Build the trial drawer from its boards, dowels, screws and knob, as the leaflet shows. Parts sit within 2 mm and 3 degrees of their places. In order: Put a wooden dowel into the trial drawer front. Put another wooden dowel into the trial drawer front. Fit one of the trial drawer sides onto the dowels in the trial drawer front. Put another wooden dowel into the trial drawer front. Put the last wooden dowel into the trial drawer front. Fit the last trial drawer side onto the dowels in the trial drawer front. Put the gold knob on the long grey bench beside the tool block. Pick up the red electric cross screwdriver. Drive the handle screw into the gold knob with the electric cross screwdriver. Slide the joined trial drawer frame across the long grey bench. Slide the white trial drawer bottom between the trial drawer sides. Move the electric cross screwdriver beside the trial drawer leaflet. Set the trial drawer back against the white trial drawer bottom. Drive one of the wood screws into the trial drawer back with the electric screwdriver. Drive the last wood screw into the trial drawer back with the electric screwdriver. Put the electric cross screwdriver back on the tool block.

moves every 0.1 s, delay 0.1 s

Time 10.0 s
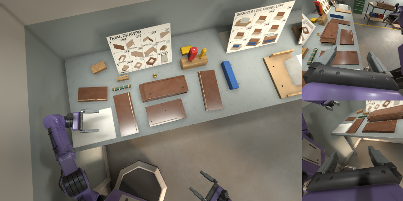C576 R559744201426539554565520574094e595770102 L425733279592539508508501400094e422686210

hold
R500498500 L500498500
R500494500e500494500 L500494500e500494500
R500488500e500488500 L500488500e500488500
R500481500e500481500 L500481500e500480501
R500475500e500475500 L500475500e500475500
R500468500e501470501 L500468500e499471498
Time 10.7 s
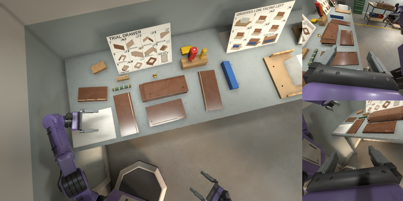C576 R559741201426539554565520574094e596767102 L426730279592539508508501400094e422683210

R500466500e502468502 L500465500e498469497
R500467500e501469501 L499466500e499470498
R500469500e500471501 L499469500e499471499
R500470500e500471500 L500471500e500471500
R500470500e500471500 L500471500e500471500
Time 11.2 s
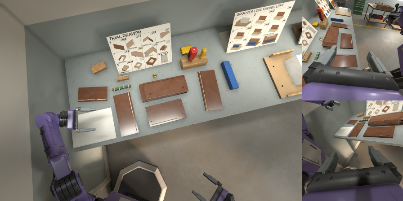C576 R559729201426539554565520574094e596755102 L425717279592539508508501400094e421671209

R500470500e500471500 L500470500e500471499
R500472499e500472500 L500472499e500472500
R500473500e499473499 L500473500e500472500
R500473500e499472499 L500473500e500472501
R500472500e499472499 L500472500e500471501
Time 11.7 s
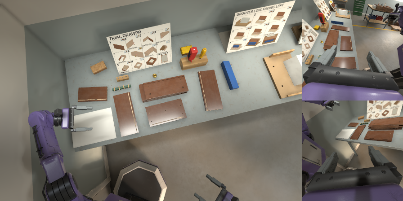C576 R559718201426539554565520574094e596744102 L425706279592539508508501400094e421660209

R500470500e500471500 L500470500e500470500
R500470500e500470500 L500470500e500470500
R499470500e500470500 L500470500e500470500
R500471500e500470500 L500470500e500470500
R500471500e500471500 L500471500e500471500
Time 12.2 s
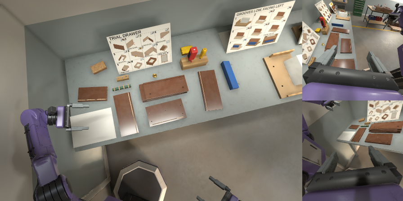C576 R559706201426539554565520574094e596732102 L425694279592539508508501400094e421648209

R500472500e500472500 L500472500e500472500
R500475500e499474499 L500476500e501473501
R500481500e498477497 L500481500e502476503
R500488500 L500488500e502484503
hold
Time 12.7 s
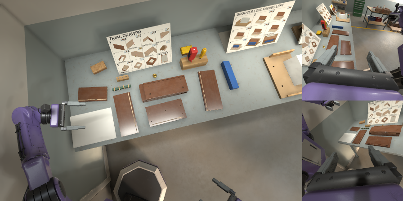C576 R559696201426539554565520574094e596722102 L426684279592539508508501400094e421638209

L500498500
hold
hold
B500500498
B500500490
B500500476
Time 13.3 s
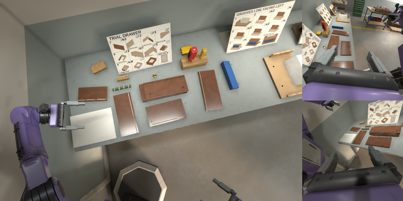C576 R559694201426539554565520574094e595719102 L426683279592539508508501400094e422636210

R501500499 B500500460
L502499500 B500500447
R502500498 L503499499 B500500436
B500500428
B500500423
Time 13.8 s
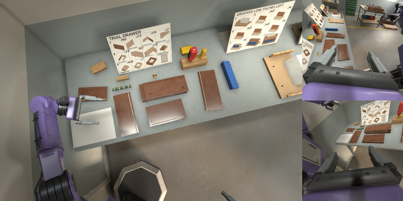C576 R568694188434539564574520564094e589720084 L447683284592539495494501400094e433636216

L501500500 B500500422
B500500424
B500500430
B500500439
L499499500 B500500451
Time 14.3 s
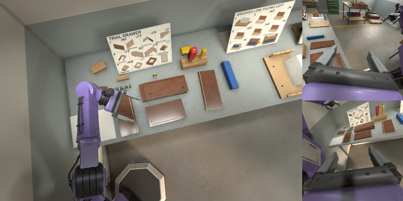C576 R578694160454539580589520542094e571720054 L487683285587539471468501405094e456636223

L498500500 B500500465
L497500501 B500500481
R499500502 B502500494
L497500502 B510500501
B521500504
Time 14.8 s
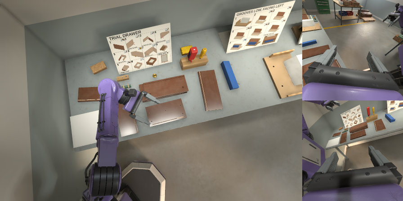C576 R580694148463539584593520532094e562720044 L503683282583539461457501410094e465636224

B533500505
B543500507
B553500508
B560501510
B566501510
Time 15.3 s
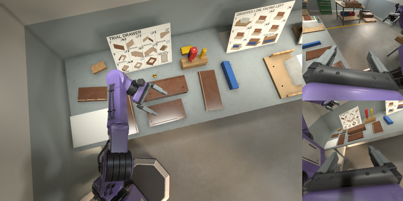C576 R593694161461539584592520533094e576720057 L513683294584539463459501409094e477636236

B570501510
B572501509
R501500501 B572501510
B570501509
B566500508
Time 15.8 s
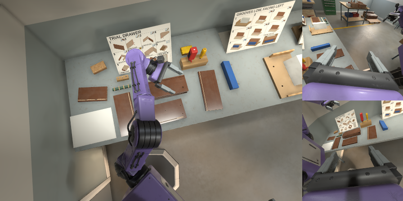C576 R617695190458539582591520537094e605720085 L533683320585539466463501407094e498636260

B560500508
B552500508
B543500508
B533500505
B522500503
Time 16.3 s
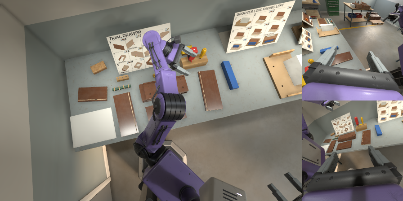C576 R637695215456539581590520539094e627719108 L549683342586539468465501406094e516636280

B510500502
B501500506
B496500516
B494500530
R499500501 L498500500 B492500543
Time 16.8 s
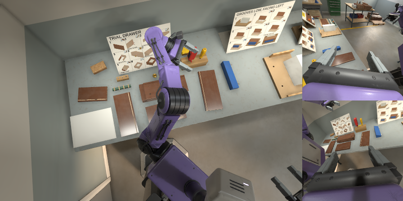C576 R640694220454539580589520541094e633719114 L549683345587539470467501406094e518636284

L498501502 B490500555
R499500502 B488499565
B487499573
R498499499 B486499578
R499499500 L498499499 B485499580
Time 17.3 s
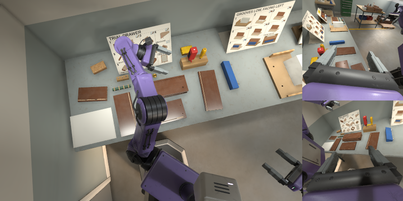C576 R630695237439539569579520558094e644719132 L516683342591539488486501401094e497635275

B485499582
B485499581
R500500500 B486499578
B487499571
B488499564
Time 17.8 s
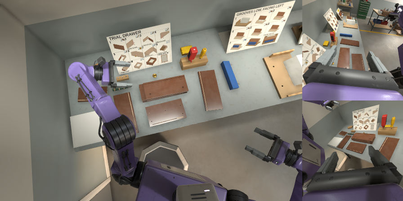C576 R610694257422539549560520578094e654719160 L471683325591539514515501401094e472635256

L502500500 B490499554
B492500542
R502500500 L502500501 B495500529
R502500500 L502500502 B497500516
R502500499 L503500502
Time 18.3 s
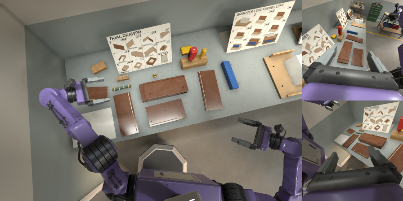C576 R595694266415539535545520587094e655719178 L447683309587539530532501405094e460635241

hold
hold
hold
R500500500
hold
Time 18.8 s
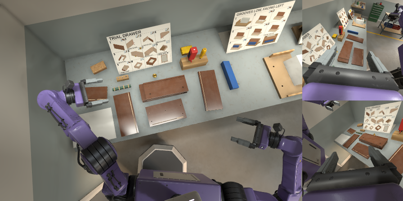C576 R595694266414539534544520587094e655720179 L446683308587539531533501406094e460635240

hold
hold
hold
L500502501499499499500
L501505503497497499500
L501509507494495498500e497501502
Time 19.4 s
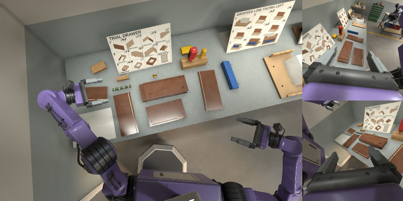C576 R595694266414539534544520587094e655720179 L446683308587539531533500406094e460635240

L502514510491493497500e496501502
L503520514488490496500e493502502
L503526516485487495500e493503503
L504533518482485495500e493504504
L504540519479483496500e492504505
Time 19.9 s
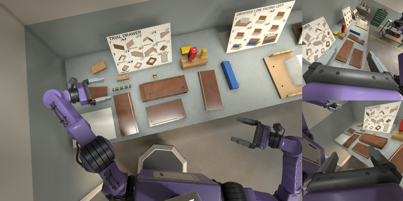C576 R595694266415539534544520587094e655720179 L447690313585539535543485411094e458636241

L504547519478482497500e491505506
L503554519476480499500e490505506
L503561517475479501500e489506506
L502567514474478504500e489506506
L502572510474477506500e489507506
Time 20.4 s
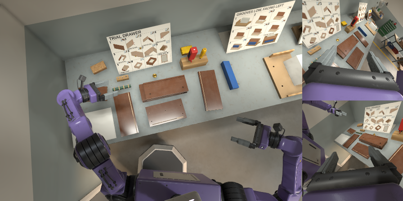C576 R595694266415539534544520587094e655719179 L449709321577548542562459434094e454638243

L501575506475477509500e488507506
L500576502477478512500e488508506
L499575499479479515500e487508506
L497572496482480518500e488508506
L496567495485481520500e487508506
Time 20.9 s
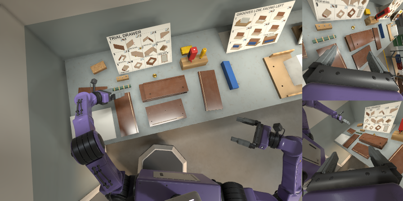C576 R595694266415539534544520587094e655720179 L449739323557570543582452471094e449642246

L495559495489483521500e487509505
L495551496493484521500e487509505
L495542499497485521500e487509504
L496532503502486521500e488509504
L496522507506487520500e488509504
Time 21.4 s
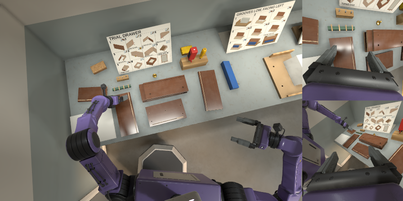C576 R595694266415539534544520587094e655719179 L447761321526587542596474496094e443645248

L498513510509488518500e488508503
L500504513512489516500e488508503
L502498514514490513500e489508502
L504492515516491511500
L506487516517492509500
